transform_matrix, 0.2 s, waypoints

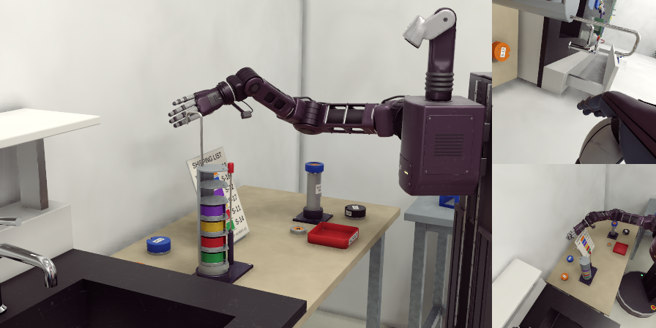R 673 -171 371, 82 -31 -48, 35 94 0, 81, tips 8 -17 100, 19 98 100, 4 101 103, -12 107 95, -32 103 72. Base. Camera 538 1529 678, -2 -97 -24, -100 2 0
matrix: -0.451 0.347 0.822 0.673 0.165 0.938 -0.305 -0.171 -0.877 -0.002 -0.480 0.371; gripper: 0.081; thumb: 0.008 -0.017 0.100; index: 0.019 0.098 0.100; middle: 0.004 0.101 0.103; ring: -0.012 0.107 0.095; little: -0.032 0.103 0.072
base: 0.000 0.000 0.000

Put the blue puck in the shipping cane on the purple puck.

matrix: -0.451 0.347 0.822 0.675 0.165 0.938 -0.305 -0.171 -0.877 -0.002 -0.480 0.370; middle: 0.004 0.101 0.102
base: 0.034 -0.033 0.055
